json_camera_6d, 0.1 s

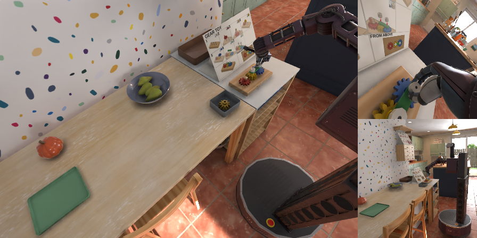R 480 -329 1056, 10 58 81, 68 -64 37, 21, tips 13 22 104, 20 55 105, 5 57 105, -8 35 50, -18 34 45. Base. Camera 809, -11 -58 -81
{"arm": {"position": [0.480, -0.329, 1.056], "rotation": [-0.729, -0.507, 0.460, 0.677, -0.636, 0.371], "gripper": 0.021, "thumb": [0.013, 0.022, 0.104], "index": [0.020, 0.055, 0.105], "middle": [0.005, 0.057, 0.105], "ring": [-0.008, 0.035, 0.050], "little": [-0.018, 0.034, 0.045]}, "base": [0.000, 0.000, 0.000]}

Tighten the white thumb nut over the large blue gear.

{"arm": {"position": [0.480, -0.330, 1.055], "rotation": [-0.674, -0.555, 0.488, 0.732, -0.594, 0.335], "gripper": 0.025, "thumb": [0.013, 0.019, 0.104], "index": [0.020, 0.058, 0.105], "middle": [0.006, 0.059, 0.105], "ring": [-0.008, 0.036, 0.049], "little": [-0.018, 0.034, 0.044]}, "base": [0.000, 0.000, 0.000]}
